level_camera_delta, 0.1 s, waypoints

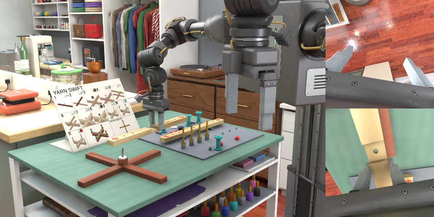R -32 459 1550, 1 100 0, -75 0 66, 35. L 149 179 674, 0 100 0, 30 0 -95, 110. Base. Camera 600, 0 24 97, 100 1 0

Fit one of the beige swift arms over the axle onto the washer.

R463501458499499501490 L501500499500500500500 B501500500
